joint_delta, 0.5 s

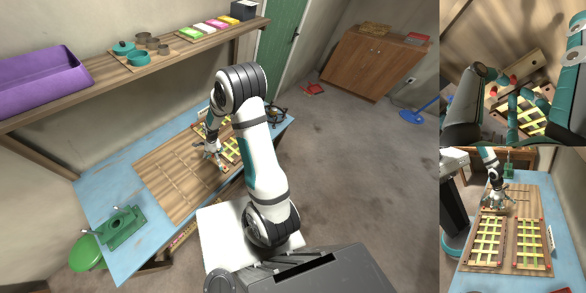R joints -9 37 116 0 27 70, 519 71 73, 0 0 -100, 48 -88 0, 27, tips 0 -21 132, 113 -36 129, 13 18 133, -12 17 132, -113 -37 129. Torso joints 785. Base. Camera 13 168 881, 56 -16 -81, -27 -96 0

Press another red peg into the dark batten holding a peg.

R500536489500475500499t500500500i500500500m500500500r500500500l500500500 B500500500
